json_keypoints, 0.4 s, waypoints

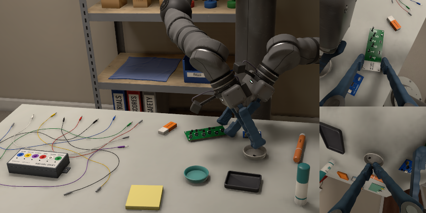R 694 54 37, 15 50 -85, -88 -32 -34, 2. L 590 -34 20, 27 -56 -78, -90 -44 0, 48. Camera 1670 95 644, -85 -26 -46, -25 97 -7
{"right": {"points": [676.3, -6.5, 139.6, 703.4, 57.2, 41.0, 684.3, 50.2, 33.6]}, "left": {"points": [557.9, 32.7, 113.9, 559.9, -49.2, 19.9, 620.8, -19.8, 19.9]}}

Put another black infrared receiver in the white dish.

{"right": {"points": [667.5, -31.2, 174.9, 691.8, 26.5, 70.8, 658.8, 13.0, 62.1]}, "left": {"points": [557.9, 32.1, 107.3, 564.1, -47.3, 12.9, 616.6, -21.8, 12.9]}}
